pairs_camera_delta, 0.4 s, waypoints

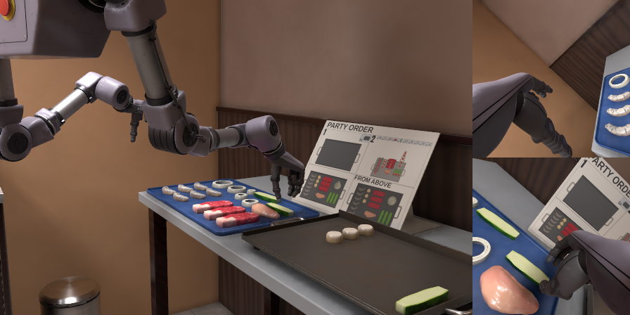R 146 106 1373, -1 98 17, 81 -9 58, 36, tips 15 21 124, 23 72 126, 5 72 125, -11 40 66, -27 38 59. L -316 -95 1536, -2 78 62, -30 59 -75, 96, tips 15 12 123, 26 -105 124, 5 -106 125, -16 -106 122, -40 -102 103. Base. Camera 1261, 0 -98 -17

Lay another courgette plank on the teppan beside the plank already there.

R: position x=-4 y=+27 z=+15 rotation rx=-0.1 ry=+4.9 rz=+0.3 grip=+1 thumb thumb_x=+0 thumb_y=+0 thumb_z=+0 index index_x=+0 index_y=+0 index_z=+0 middle middle_x=+0 middle_y=+0 middle_z=+0 ring ring_x=+0 ring_y=+0 ring_z=+0 little little_x=+0 little_y=+0 little_z=+0 | L: position x=+0 y=+0 z=+0 rotation rx=-0.1 ry=+0.0 rz=+0.0
